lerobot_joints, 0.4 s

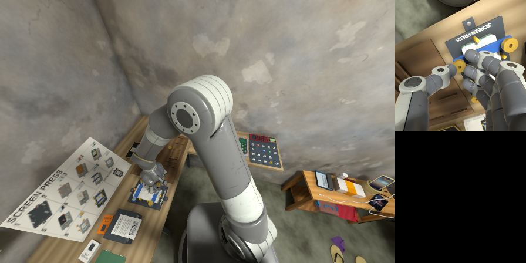R joints -36 28 20 123 -23 36 -80, 313 364 83, -2 3 -100, -73 68 3, 11, tips 0 -18 176, 30 16 178, 0 16 178, -30 16 178. Torso joints 763. Base. Camera 19 153 831, 67 -3 -74, -5 -100 0
{"j1.pos": -36.3, "j2.pos": 27.7, "j3.pos": 20.1, "j4.pos": 123.1, "j5.pos": -23.4, "j6.pos": 35.9, "j7.pos": -79.8, "grip.pos": 7, "thumb_x.pos": 0.0, "thumb_y.pos": -18.2, "thumb_z.pos": 175.6, "index_x.pos": 30.3, "index_y.pos": 16.0, "index_z.pos": 178.0, "middle_x.pos": 0.0, "middle_y.pos": 16.4, "middle_z.pos": 177.9, "ring_x.pos": -30.3, "ring_y.pos": 15.9, "ring_z.pos": 178.1, "t1.pos": 762.8, "forward.pos": 0.0, "left.pos": 0.0, "turn_left.pos": 0.0}

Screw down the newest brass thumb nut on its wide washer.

{"j1.pos": -27.0, "j2.pos": 30.8, "j3.pos": 31.3, "j4.pos": 121.8, "j5.pos": -35.4, "j6.pos": 40.7, "j7.pos": -125.0, "grip.pos": 2, "thumb_x.pos": 0.0, "thumb_y.pos": -14.2, "thumb_z.pos": 175.6, "index_x.pos": 30.3, "index_y.pos": 11.0, "index_z.pos": 178.0, "middle_x.pos": 0.0, "middle_y.pos": 11.4, "middle_z.pos": 177.9, "ring_x.pos": -30.3, "ring_y.pos": 10.9, "ring_z.pos": 178.1, "t1.pos": 762.7, "forward.pos": 0.0, "left.pos": 0.1, "turn_left.pos": 0.0}
